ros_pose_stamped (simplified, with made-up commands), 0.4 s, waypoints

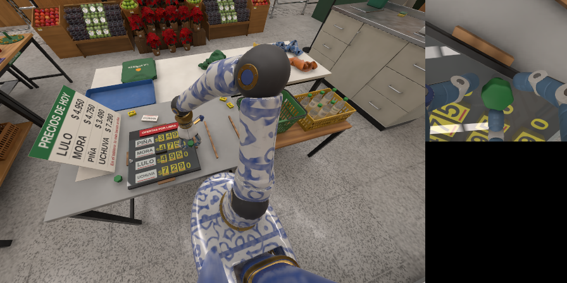R 416 119 57, 0 0 -100, -100 1 0, 41, tips 0 -28 146, 25 14 146, -25 14 146. Base. Camera 7 130 670, 52 -17 -84, -30 -95 0
pose: {position: {x: 0.4162, y: 0.1189, z: 0.0572}, orientation: {x: 0.702, y: -0.712, z: 0.002, w: 0.000}}
gripper: {position: 0.0408}
thumb: {thumb_x: 0.0000, thumb_y: -0.0283, thumb_z: 0.1462}
index: {index_x: 0.0247, index_y: 0.0141, index_z: 0.1462}
middle: {middle_x: -0.0246, middle_y: 0.0142, middle_z: 0.1465}
base: {forward: 0.0000, left: 0.0000, turn_left: 0.000}

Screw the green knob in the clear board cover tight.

pose: {position: {x: 0.4161, y: 0.1186, z: 0.0567}, orientation: {x: 0.660, y: -0.751, z: 0.002, w: 0.001}}
gripper: {position: 0.0259}
thumb: {thumb_x: 0.0000, thumb_y: -0.0208, thumb_z: 0.1443}
index: {index_x: 0.0161, index_y: 0.0090, index_z: 0.1438}
middle: {middle_x: -0.0153, middle_y: 0.0088, middle_z: 0.1436}
base: {forward: -0.0002, left: 0.0003, turn_left: 0.000}
